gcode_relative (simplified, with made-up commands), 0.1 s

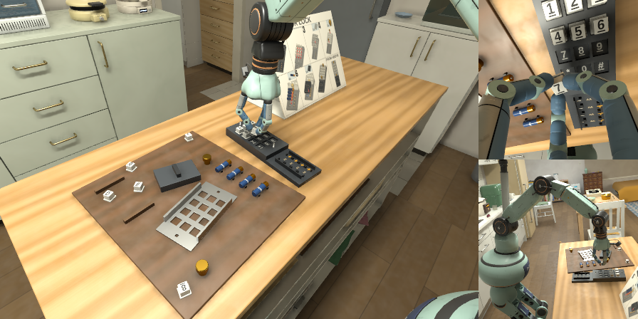R 533 -181 85, 1 6 -100, -77 -63 -5, 15, tips 0 -15 146, 12 7 146, -15 9 146. Base. Camera 148 299 467, 52 -57 -63, -72 -70 4

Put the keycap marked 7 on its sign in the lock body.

G91 G1 X3.6 Y-3.1 Z-5.7 A0.1 B0.0 C-3.7 S0.0
